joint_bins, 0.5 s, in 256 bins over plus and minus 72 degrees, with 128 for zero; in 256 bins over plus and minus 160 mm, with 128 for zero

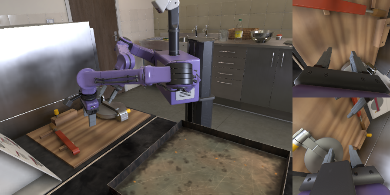R joints 118 -7 83 87 -72 -91 32, 472 179 113, 60 12 -79, 79 1 61, 46. L joints 138 60 44 94 100 85 18, 542 312 82, 15 -30 -94, 34 -88 33, 56. Torso joints 595. Base. Camera 422 1120 489, -15 -91 -39, -98 19 -6

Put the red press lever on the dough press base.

122 127 124 115 105 132 57 124 124 102 121 106 120 136 189 152 128 128 128 128
